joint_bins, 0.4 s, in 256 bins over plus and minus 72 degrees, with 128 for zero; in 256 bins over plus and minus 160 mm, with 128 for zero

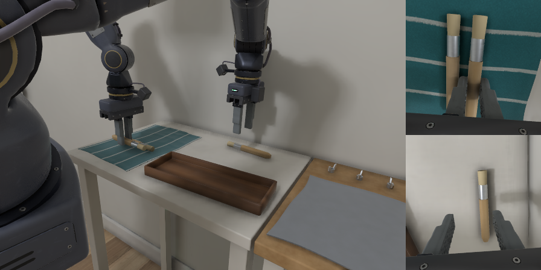R joints 0 66 18 59 -40 65 -64, 622 -115 79, 0 1 -100, 100 4 0, 50. L joints -3 49 3 113 -49 30 -35, 414 145 26, 0 0 -100, -100 -8 0, 15. Torso joints 536. Camera 43 -472 296, 71 62 -34, 66 -75 3

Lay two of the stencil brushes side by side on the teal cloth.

130 130 128 120 129 132 123 116 128 130 127 128 127 126 128 70 128
